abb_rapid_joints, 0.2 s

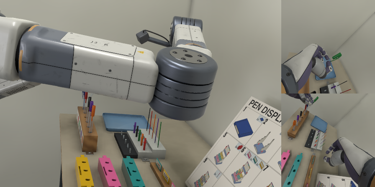R joints 84 36 -75 95 87 -65 0, 577 -56 1003, 0 0 -100, 52 86 0, 3, tips 15 34 124, 16 60 125, 6 44 74, -10 40 66, -21 39 60. L joints 0 35 -15 134 -26 -72 134, 537 300 973, 93 -24 -29, -25 -97 -2, 0, tips 18 -36 106, 19 -56 108, 7 -45 63, -10 -43 56, -22 -42 51. Torso joints 659. Camera 12 -866 1245, 50 84 -23, 87 -48 13
T_ROB_R: MoveAbsJ [84.1,36.1,-75.4,95.5,86.6,-64.6,-0.3], vmax, fine, tool0;
T_ROB_R: g_MoveTo 2.7;
T_ROB_R: Set_thumb [15.2,34.0,124.4];
T_ROB_R: Set_index [15.6,59.9,125.3];
T_ROB_R: Set_middle [6.1,43.6,74.0];
T_ROB_R: Set_ring [-10.0,40.0,66.0];
T_ROB_R: Set_little [-21.3,38.6,59.7];
T_ROB_L: MoveAbsJ [0.1,34.9,-14.7,133.8,-26.0,-72.1,133.7], vmax, fine, tool0;
T_ROB_L: g_MoveTo 0.0;
T_ROB_L: Set_thumb [17.7,-36.3,105.5];
T_ROB_L: Set_index [18.5,-56.1,107.9];
T_ROB_L: Set_middle [6.7,-44.7,63.0];
T_ROB_L: Set_ring [-9.9,-43.0,55.8];
T_ROB_L: Set_little [-22.0,-41.6,50.7];
Set_torso [659.3];

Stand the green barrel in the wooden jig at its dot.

T_ROB_R: MoveAbsJ [84.2,36.0,-75.4,95.5,86.6,-64.6,-0.3], vmax, fine, tool0;
T_ROB_R: g_MoveTo 3.3;
T_ROB_R: Set_thumb [15.2,34.1,124.3];
T_ROB_R: Set_index [15.4,60.5,125.4];
T_ROB_R: Set_middle [6.0,43.4,73.9];
T_ROB_R: Set_ring [-10.0,40.0,66.1];
T_ROB_R: Set_little [-21.0,38.6,59.8];
T_ROB_L: MoveAbsJ [-9.7,30.7,-14.7,133.2,-42.1,-61.6,146.2], vmax, fine, tool0;
T_ROB_L: Set_thumb [17.9,-42.2,102.6];
T_ROB_L: Set_index [19.6,-50.1,104.6];
T_ROB_L: Set_middle [6.7,-44.7,62.9];
T_ROB_L: Set_ring [-10.0,-43.3,55.7];
T_ROB_L: Set_little [-21.4,-41.8,51.4];
